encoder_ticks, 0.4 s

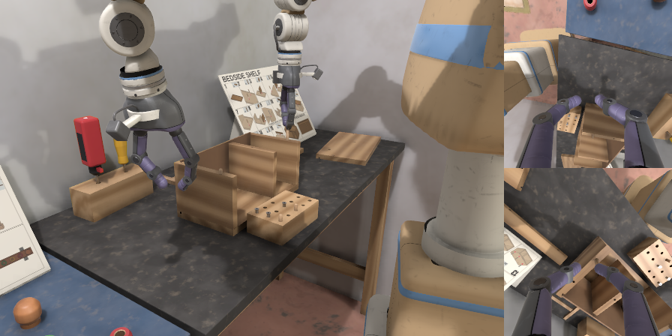R joints 100 52 -120 97 -67 3 17, 383 -395 176, 0 0 -100, -45 89 0, 20, tips 0 -19 146, 0 18 146. L joints 91 5 -105 61 -70 17 -33, 449 86 192, -7 -20 -98, 100 -2 -7, 20, tips 0 19 146, 0 -18 147. Torso joints 604. Base. Camera 145 582 430, 30 -88 -36, -95 -33 0
3189,2638,686,3148,1281,2086,2246,20,0,-19,146,0,18,146,3081,2106,855,2740,1255,2244,1676,20,0,19,146,0,-18,147,604,0,0,2048

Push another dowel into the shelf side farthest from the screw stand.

3159,2628,683,3127,1305,2075,2238,20,0,-19,146,0,18,146,3081,2102,853,2734,1255,2247,1674,20,0,19,146,0,-18,147,604,0,0,2048
